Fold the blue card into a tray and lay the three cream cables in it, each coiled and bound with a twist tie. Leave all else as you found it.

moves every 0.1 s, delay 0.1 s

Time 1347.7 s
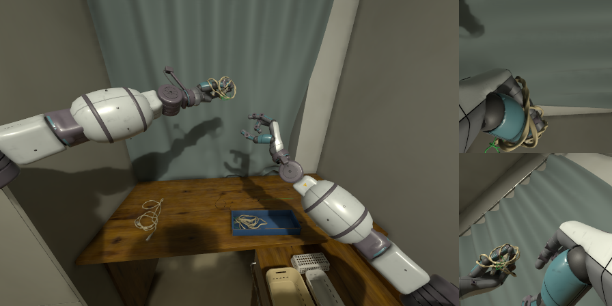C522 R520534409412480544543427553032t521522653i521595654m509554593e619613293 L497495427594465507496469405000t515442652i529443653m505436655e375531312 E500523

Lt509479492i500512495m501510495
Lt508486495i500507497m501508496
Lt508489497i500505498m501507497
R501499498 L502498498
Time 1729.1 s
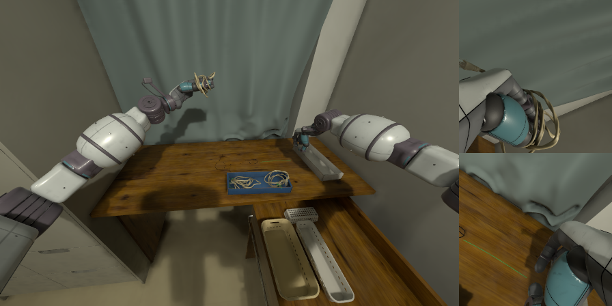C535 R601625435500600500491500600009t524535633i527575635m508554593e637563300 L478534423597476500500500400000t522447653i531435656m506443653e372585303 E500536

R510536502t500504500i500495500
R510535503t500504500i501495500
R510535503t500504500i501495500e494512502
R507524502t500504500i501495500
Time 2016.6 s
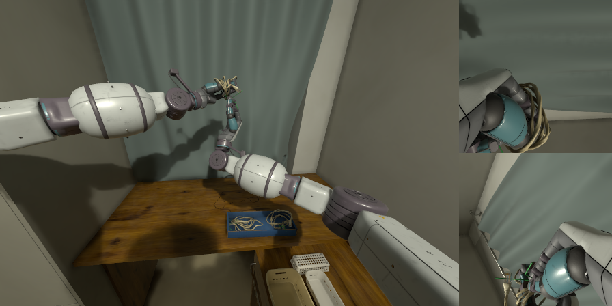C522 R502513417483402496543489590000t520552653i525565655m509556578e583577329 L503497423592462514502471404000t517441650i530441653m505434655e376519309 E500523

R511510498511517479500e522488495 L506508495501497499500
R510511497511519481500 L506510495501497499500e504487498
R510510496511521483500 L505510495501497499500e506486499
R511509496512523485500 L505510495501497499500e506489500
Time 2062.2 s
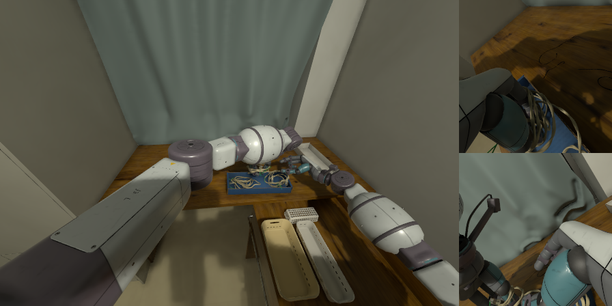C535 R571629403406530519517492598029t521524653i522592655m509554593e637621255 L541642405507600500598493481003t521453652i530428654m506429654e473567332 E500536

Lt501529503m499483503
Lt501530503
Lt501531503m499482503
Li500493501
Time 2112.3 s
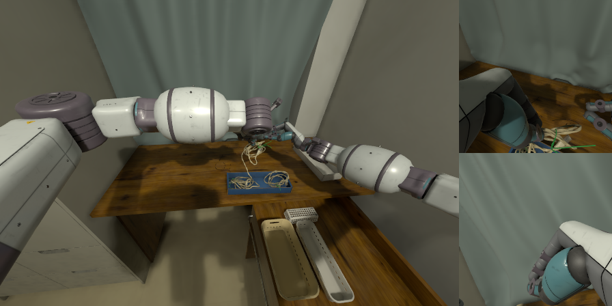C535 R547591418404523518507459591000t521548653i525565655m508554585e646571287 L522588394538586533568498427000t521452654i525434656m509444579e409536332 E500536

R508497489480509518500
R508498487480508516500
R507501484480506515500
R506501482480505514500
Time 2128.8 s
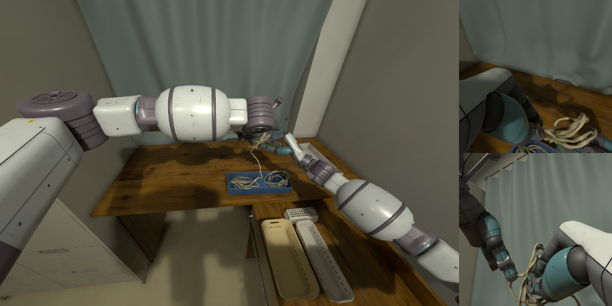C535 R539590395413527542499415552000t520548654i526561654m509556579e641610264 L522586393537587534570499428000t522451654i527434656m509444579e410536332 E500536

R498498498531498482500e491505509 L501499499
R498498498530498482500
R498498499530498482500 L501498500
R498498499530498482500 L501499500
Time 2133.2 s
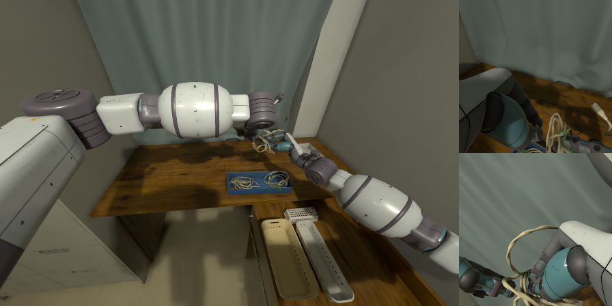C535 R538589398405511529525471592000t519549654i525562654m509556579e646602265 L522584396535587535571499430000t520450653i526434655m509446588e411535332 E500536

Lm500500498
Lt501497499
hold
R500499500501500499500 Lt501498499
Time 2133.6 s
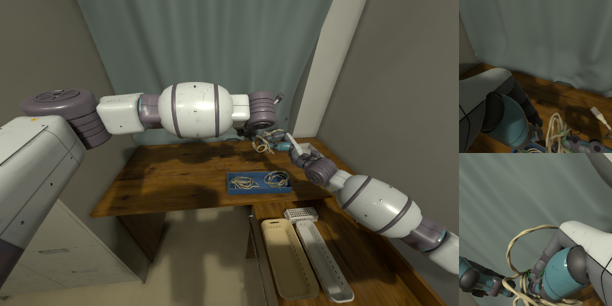C535 R538589398405511529525471592000t519549654i525562654m509556579e646602265 L522584396535587535571499430000t520449653i526434655m509446586e411535332 E500536

R500498500511500493500
R500498500523499487500 L499500501
R499499501530499484500 L500500501500500501500
R500499501531499483500e502488511 L500500502
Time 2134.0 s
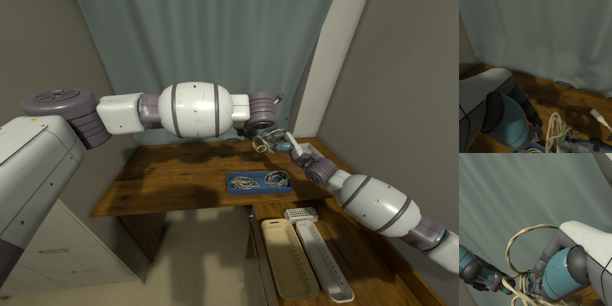C535 R538589398406514530522460589000t519549654i525562654m509556579e646601266 L522584396535587535571499430000t520450653i526434655m509446586e411535332 E500536

R499498500531499482500e504482513
R500497500531499482500e505477515
R499498500531499483500e503478516
R499499500529498484500e502478515 L499500501e500497500
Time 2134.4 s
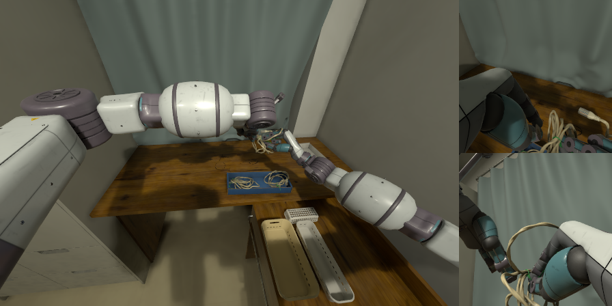C535 R538588399410523538506421562000t519549654i525562654m509556579e647596270 L522584396535587535571500430000t520450653i526434655m509446586e412535332 E500536

R499499500519498489500
hold
hold
Li500502499
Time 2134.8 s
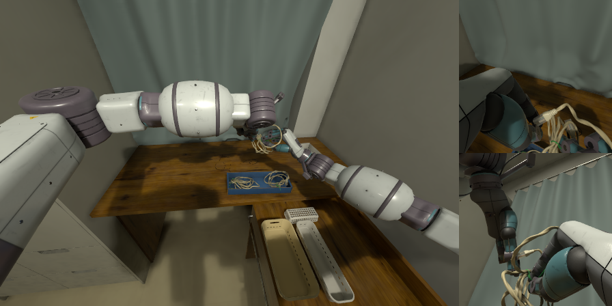C535 R538588399415526545488406531000t519549654i525562654m509556579e647590275 L522584397535587535571500430000t520450653i526434655m509446586e412534332 E500536

R500499500500500500500 Lt501498499
hold
hold
hold
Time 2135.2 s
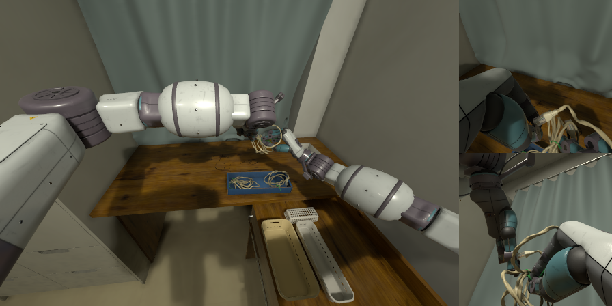C535 R538588399415526545488406532000t519549654i525562654m509556579e647590275 L522584397535587535571500430000t520450652i526434655m509446586e412534332 E500536

Li501502500
Lt501503500i500497501m500500502
Lt501510500i499490501m500500505
Lt501514500i498487500m500500507
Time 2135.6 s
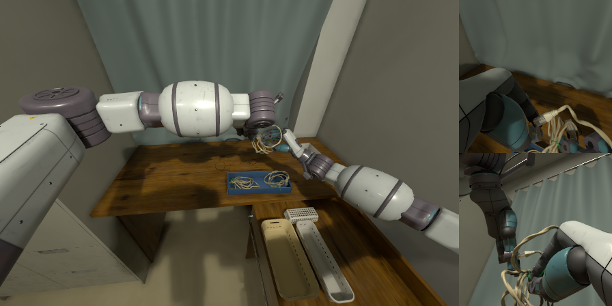C535 R538588399414526545488406532000t519549654i525562654m509556579e647590275 L522584397535587535571500430000t520450652i527433655m509446586e412534332 E500536

Lt500511501
hold
Lt500501501i499499500
hold
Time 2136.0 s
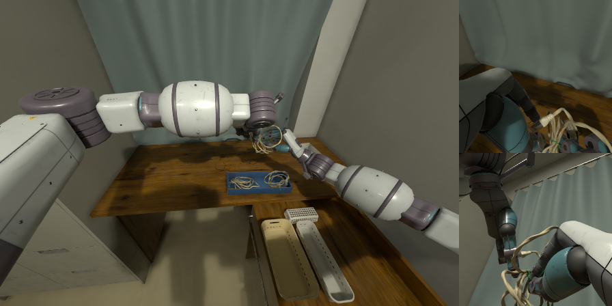C535 R538588399414526545488406532000t519549654i525562654m509556579e647590275 L522584397535587535571500430009t520463653i525421655m509446593e412534332 E500536

Li499501500
Lt501499500
hold
hold
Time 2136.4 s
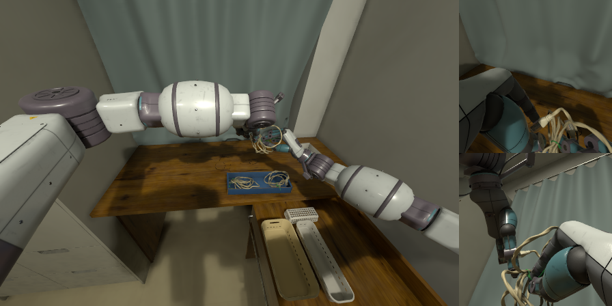C535 R538588399414526545488406532000t519549654i525562654m509556579e647590275 L522584397535587535571500430009t521463653i524421655m509446593e412534332 E500536

Lt500499500
hold
L500499500
L497496501
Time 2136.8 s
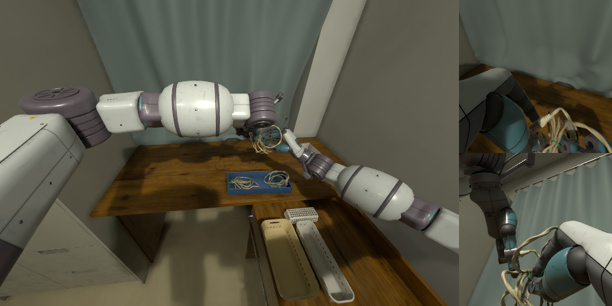C535 R538588399414526545488406532000t519549654i525562654m509556579e647590275 L522584397535587535571500430008t521462653i524421655m509446593e412534332 E500536

L495494503
L493493504
L493493504
L492493505
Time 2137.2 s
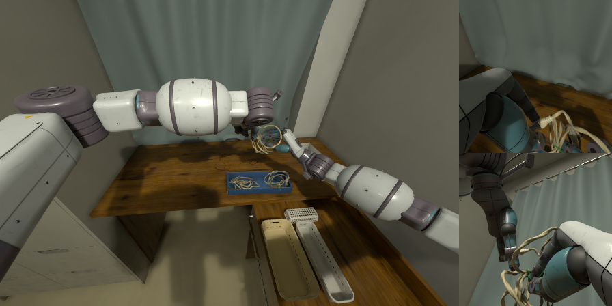C535 R538588399414526545488406532000t519549654i525562654m509556579e647590275 L520582398535587535571500430008t521462653i524421655m509446593e410533332 E500536

L491494505
L489495506
L488495506e491495496
L488495507
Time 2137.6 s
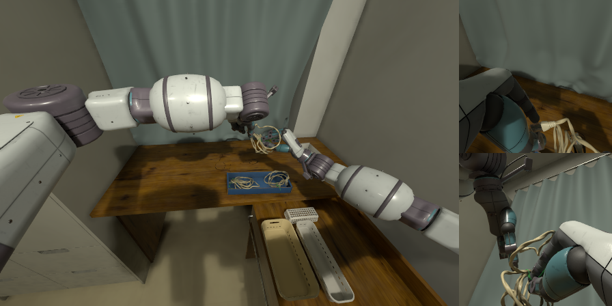C535 R538588399414526545488406532000t519549654i525562654m509556579e647590275 L517580399535587535571500430008t521462653i524421655m509446593e407533331 E500536

L489495507
L489497506
L490496506
hold
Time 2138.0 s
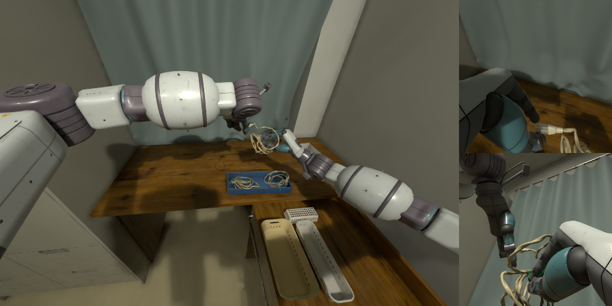C535 R538588399414526545488406532000t519549654i525562654m509556579e647590275 L512578403535587535571500430008t521462653i524421655m509446593e404531329 E500536

L498499501
hold
hold
hold
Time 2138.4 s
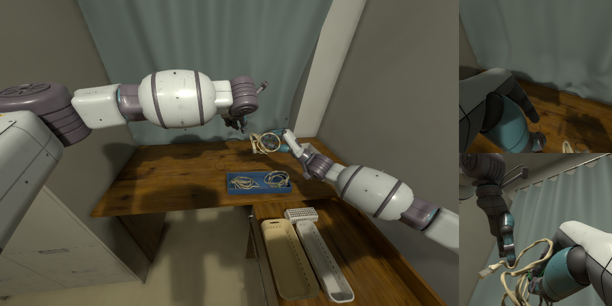C535 R538588399414526545488406532000t519549654i525562654m509556579e647590275 L510577404535587535571500430008t521462653i524421655m509446593e403531329 E500536

hold
hold
hold
hold
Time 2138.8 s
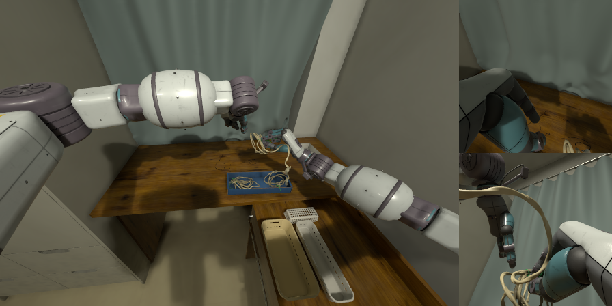C535 R538588399414526545488406532000t519549654i525562654m509556579e647590275 L510577404535587535571500430008t521462653i524421655m509446593e403531329 E500536

hold
hold
hold
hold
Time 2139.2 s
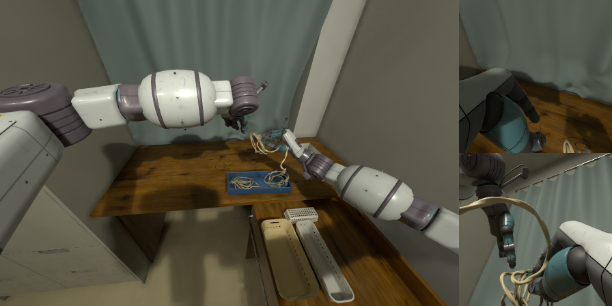C535 R538588399414526545488406532000t519549654i525562654m509556579e647590275 L510577404535587535571500430008t521462653i524421655m509446593e402531329 E500536

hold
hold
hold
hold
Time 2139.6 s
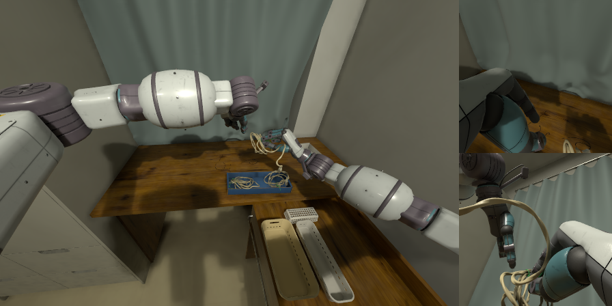C535 R538588399414526545488406532000t519549654i525562654m509556579e647590275 L510577404535587535571500430008t521462653i524421655m509446593e403531329 E500536

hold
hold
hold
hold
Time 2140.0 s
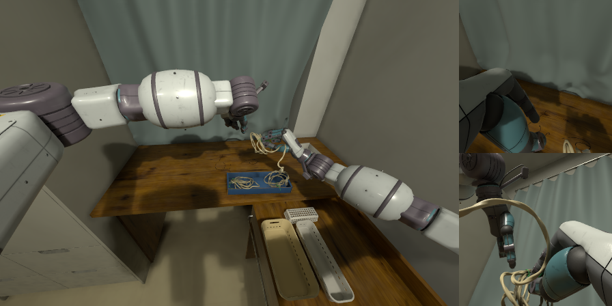C535 R538588399414526545488406532000t519549654i525562654m509556579e647590275 L510577404535587535571500430008t521462653i524421655m509446593e403531329 E500536

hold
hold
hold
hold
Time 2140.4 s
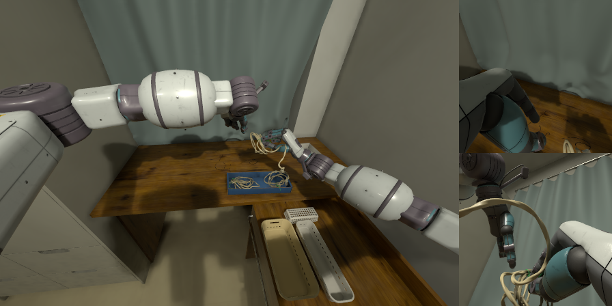C535 R538588399414526545488406532000t519549654i525562654m509556579e647590275 L510577404535587535571500430008t521462653i524421655m509446593e403531329 E500536

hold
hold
L496509495501507497500
L493517491502513495500
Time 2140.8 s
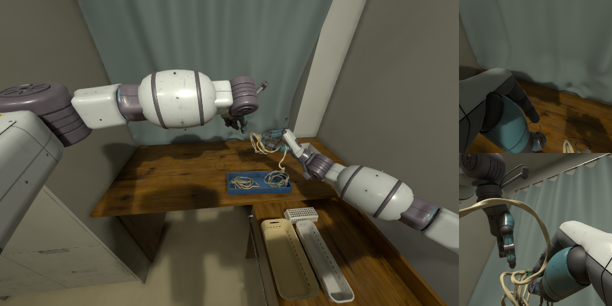C535 R538588399414526545488406532000t519549654i525562654m509556579e647590275 L510577404535587535571500430008t521462653i524421655m509446593e402531329 E500536

L489521488503516493500e459520483
L489519488503517492500e459518480
R500499500499501499500 L490520488502518492500
R502499500499501498500 L492520488502518493500
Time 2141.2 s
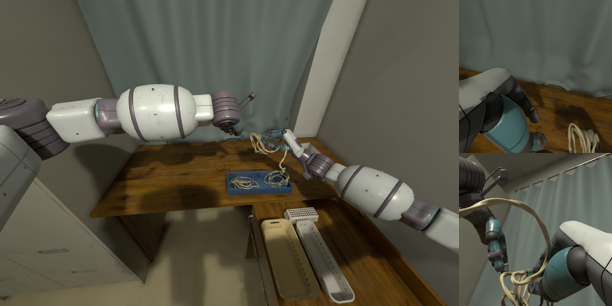C535 R538588399414526545488406532000t519549654i525562654m509556579e647590275 L508584399548583529555497416007t521462653i524421655m509446593e388538323 E500536

R503499501497502495500e507483500 L492521488503517493500
R503499502496503493500e510474501 L492521489503517492500
R504496502495503491500 L491520489503517492500
R503499502495503490500 L490521488502517492500
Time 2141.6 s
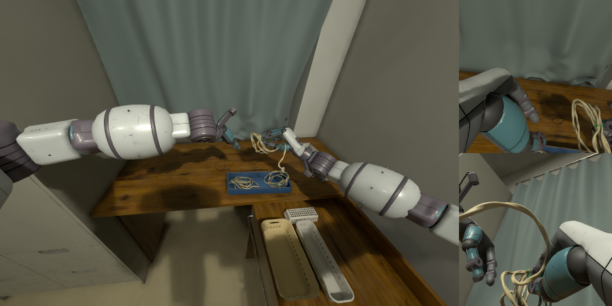C535 R539588400417531546484408535000t519549654i525562654m509556579e650584275 L505591394560578520535496407007t521462653i524421655m509446593e374547314 E500536

R503497503495503490500e509472501 L491521488502517493500
R503497503495503490500 L492520490503517493500e479508481
R504497503494503490500e508468502 L492520490503517492500
R503499502494503490500e506466504 L493518491502516493500
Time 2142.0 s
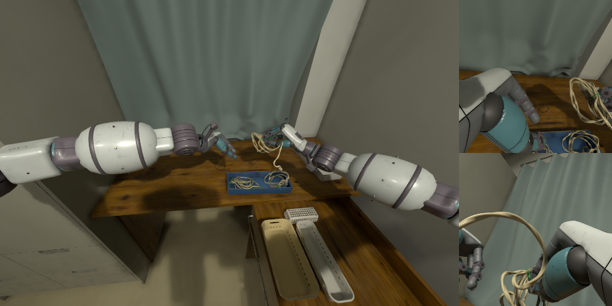C535 R541587401425547547473414543000t519549654i525562654m509556579e653573275 L502601388571570504508498400007t521462653i524421655m509446593e365553305 E500536

R504496503494504489500 L494512494501511495500
R504497503494504488500 L497505497501506497500
R503497503494504488500 L498503499
R503497503494503489500
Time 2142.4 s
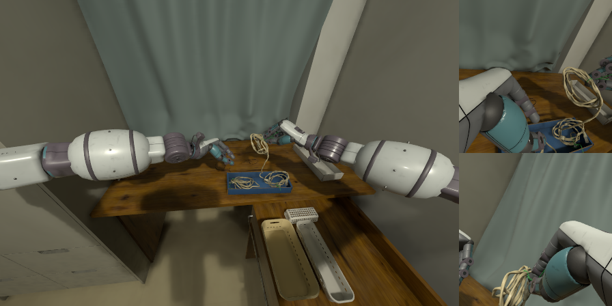C535 R542587402436562546463423552000t519549653i525562654m509556579e655560276 L501606385576565494492500400007t521462653i524421655m509446593e361552302 E500536

R503497503494503490500
R502498503494503490500 L500500500
R502499503494504490500
R502497503495504490500
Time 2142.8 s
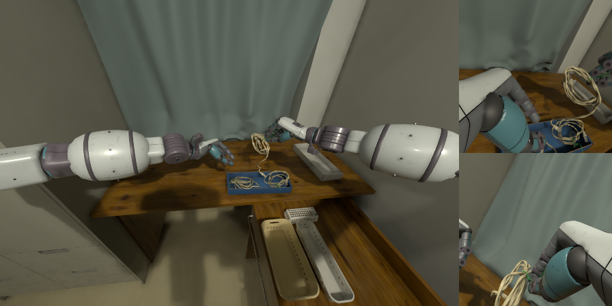C535 R544587403448573543455433560000t519549653i525562654m509556579e655543280 L500606385576564493491500400007t521462653i524421655m509446593e361552302 E500536

R503498503495503490500
R503498503494503488500
R503497504493504487500
R503496505492507488500e474442511
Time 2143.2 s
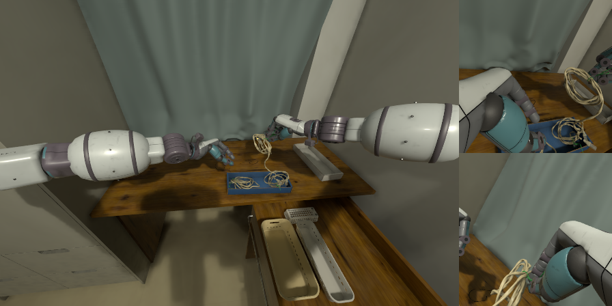C535 R545587404458582540451443566000t519549653i525562654m509556579e650523283 L500606385576564493491500400007t521462653i524421655m509446593e361552302 E500536

R502498504492509489500e477457509
R499500502492512491500e486480508
R497498502493515494500
R497501501493517496500e499511509
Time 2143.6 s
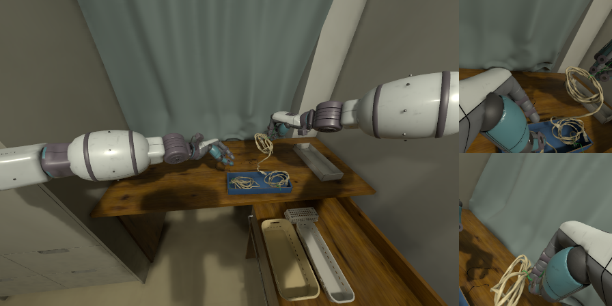C535 R548586406478591534452460578000t519549653i525562654m509556579e642506287 L500606385576564493491500400007t521462653i524421655m509446593e361552302 E500536

R497500502494517497500e498516510 Le499502500
R496499502494517497500e496515512
R495497503495517497500e491508514
R497500501496513497500e493506511
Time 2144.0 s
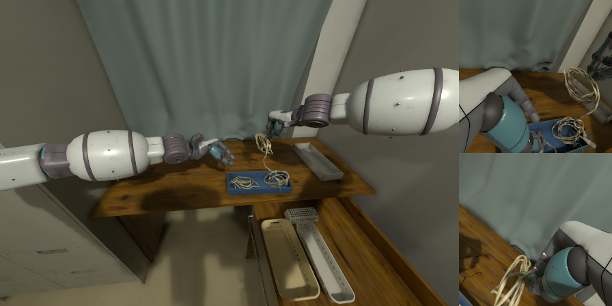C535 R547585406490595528471470591000t519549653i525562654m509556579e640510290 L500605384576564493491500400007t521462653i524421655m509446593e360552301 E500536

R498499501
hold
R501500500500500500500
Rt506532487
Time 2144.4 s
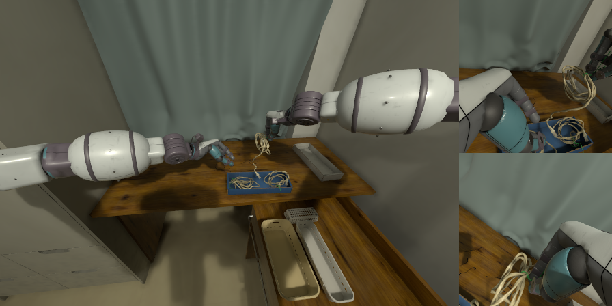C535 R546586407495597526481474595000t519549653i525562654m509556579e639512294 L500606385576564493491500400007t521462653i524421655m509446593e361553302 E500536

R500500500
hold
hold
hold
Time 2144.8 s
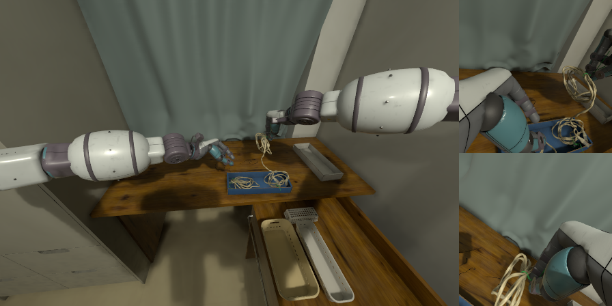C535 R546586407495597526481474595000t518550653i525562654m509556579e638512294 L500606385576564493491500400007t521462653i524421655m509446593e361553302 E500536

hold
hold
hold
hold
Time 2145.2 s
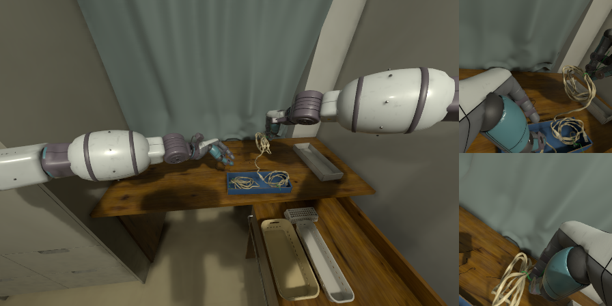C535 R546586407495597526481474595000t518550653i525562654m509556579e638512294 L500606385576564493491500400007t521462653i524421655m509446593e361553302 E500536

hold
hold
hold
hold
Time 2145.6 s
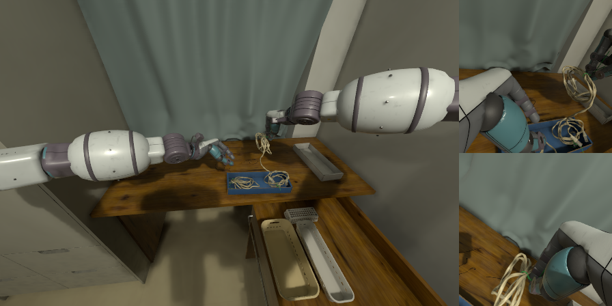C535 R546586407495597526481474595000t518550653i525562654m509556579e638512294 L500606385576564493491500400007t521462653i524421655m509446593e361553302 E500536

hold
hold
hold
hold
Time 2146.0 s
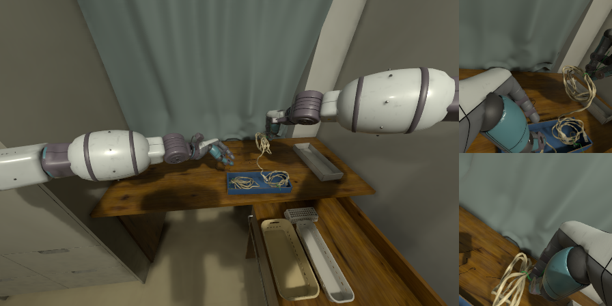C535 R546586407495597526481474595000t518550653i525562654m509556579e638512294 L500606385576564493491500400007t521462653i524421655m509446593e361553302 E500536

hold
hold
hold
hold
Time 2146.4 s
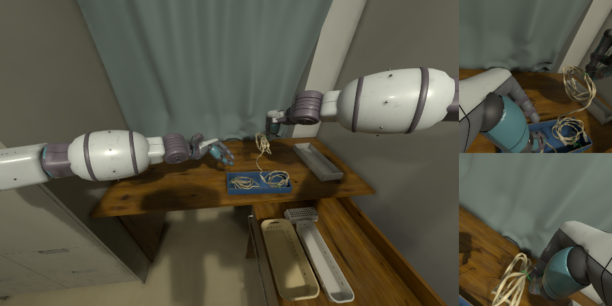C535 R546586407495597526481474595000t518550653i525562654m509556579e638512294 L500606385576564493491500400007t521462653i524421655m509446593e361553302 E500536

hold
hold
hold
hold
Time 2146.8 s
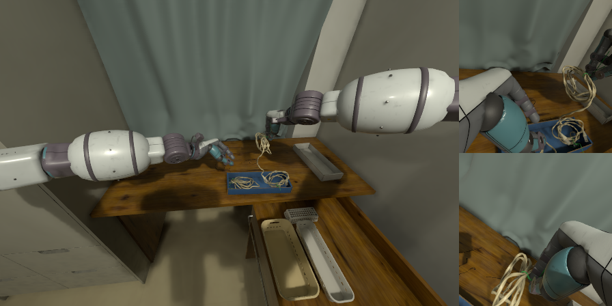C535 R546586407495597526481474595000t518550653i525562654m509556579e638512294 L500606385576564493491500400007t521462653i524421655m509446593e361553302 E500536

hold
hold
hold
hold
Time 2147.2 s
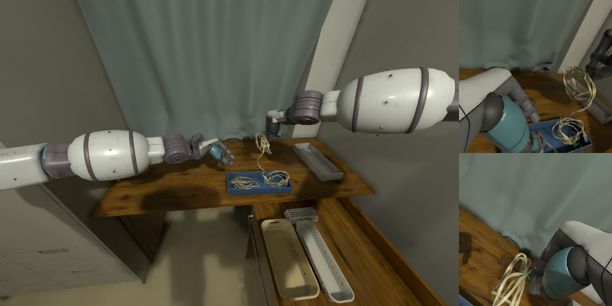C535 R546586407495597526481474595000t518550653i525562654m509556579e638512294 L500606385576564493491500400007t521462653i524421655m509446593e361553302 E500536

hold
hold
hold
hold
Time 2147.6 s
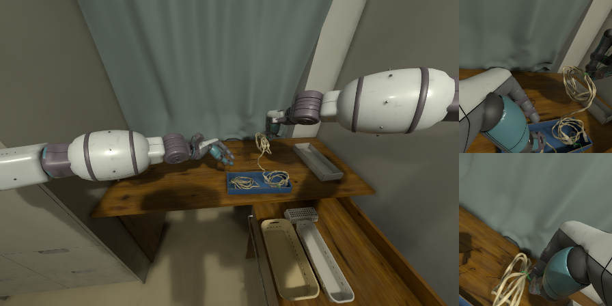C535 R546586407495597526481474595000t518550653i525562654m509556579e638512294 L500606385576564493491500400007t521462653i524421655m509446593e361553302 E500536

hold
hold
Lt500506502i500491502m500500506
Lt500523503i501475503m499495526
Lt500540501i500463501m497468552
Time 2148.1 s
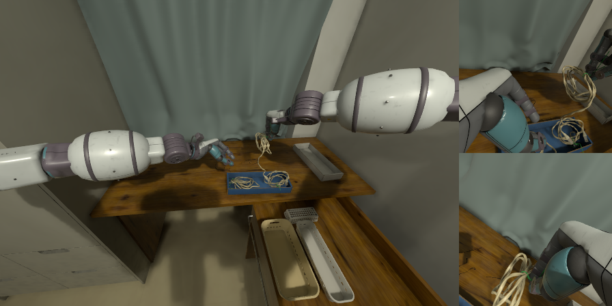C535 R546586407495597526481474595000t518550653i525562654m509556579e638512294 L500606385576564493491500400013t521465654i523417657m509446597e361553302 E500536

Lt501541498i505461497m497438554
Lt500532496i506472495m498430534
Lm501460510
Lm501478499
